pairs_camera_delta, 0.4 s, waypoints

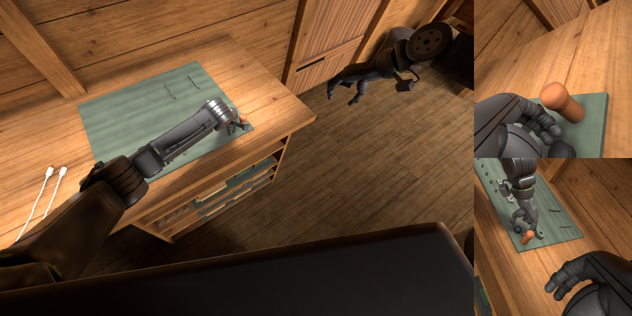R 289 -165 570, 0 50 87, -85 -45 26, 42, tips 13 12 105, 20 66 105, 6 66 105, -8 34 56, -18 33 50. L -19 -110 754, 0 50 87, -20 85 -49, 36, tips 13 -15 105, 20 -64 105, 5 -63 105, -8 -34 56, -18 -33 50. Base. Camera 1444, 0 -50 -87

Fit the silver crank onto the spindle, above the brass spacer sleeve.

R: position x=+0 y=+0 z=+0 grip=+1 thumb thumb_x=+0 thumb_y=+0 thumb_z=+0 ring ring_x=+0 ring_y=+0 ring_z=+0 little little_x=+1 little_y=-1 little_z=+1 | L: grip=-14 thumb thumb_x=+0 thumb_y=-8 thumb_z=+0 index index_x=+0 index_y=+7 index_z=+0 middle middle_x=+0 middle_y=+8 middle_z=+0 little little_x=+0 little_y=+0 little_z=+0 | base forward=+0 left=+0 turn_left=+0.0
